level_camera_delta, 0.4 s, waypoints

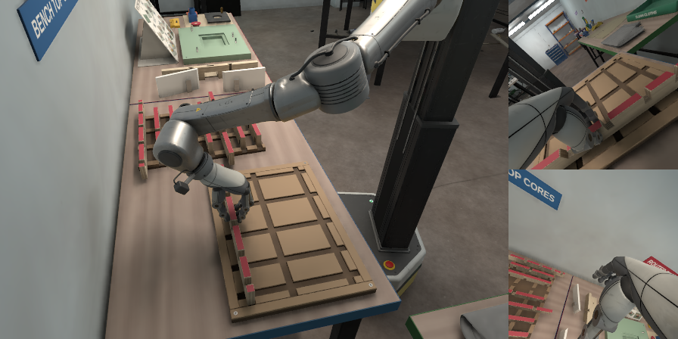R -92 170 1262, 0 100 0, -100 0 6, 104, tips 9 -10 133, 25 112 135, 7 113 135, -11 113 131. L -55 627 597, 0 100 -3, -98 -1 -18, 10, tips 16 -38 134, 25 -63 136, 7 -64 135, -11 -63 131. Base. Camera 1526, 0 63 78, 100 1 0

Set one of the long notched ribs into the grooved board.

R500500500500500500500 L500505500500500500490t501478492i498514495m500505498r500503499 B500500500
